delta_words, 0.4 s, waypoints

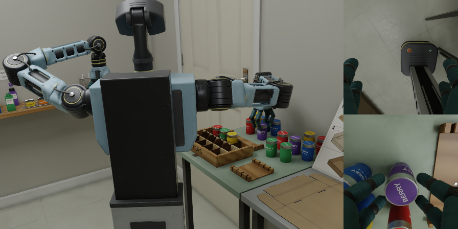R 393 577 1507, -1 100 0, -89 0 -46, 42, tips 18 -29 131, 19 29 131, -19 29 131, -19 -30 131. L -310 356 1364, 0 100 0, 100 0 -5, 112, tips 19 66 131, 19 -66 131, -19 -66 131, -19 66 131. Base. Camera 649, -2 31 95, 100 7 0

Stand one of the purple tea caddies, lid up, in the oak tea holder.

R down 5 tipaway 0 close 19t500510498i500485497m500486497r500514497 L right 0 tipaway 0 B500500500
